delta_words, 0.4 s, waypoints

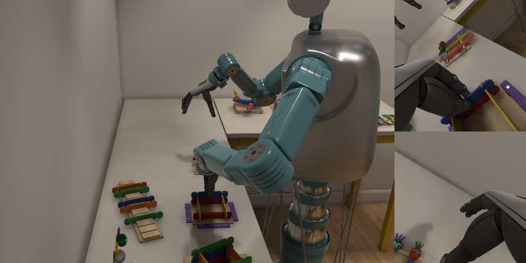R 18 556 1464, 0 100 0, -96 0 28, 96, tips 15 -12 123, 21 106 124, 4 106 125. L 55 694 1113, 2 100 4, 6 3 -100, 0, tips 15 -40 124, 24 -53 125, 6 -53 125. Base. Camera 1508, 1 40 92, 100 -2 0

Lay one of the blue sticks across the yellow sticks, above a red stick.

R right 0 L right 0 open 2t500502500i500498500m500498500
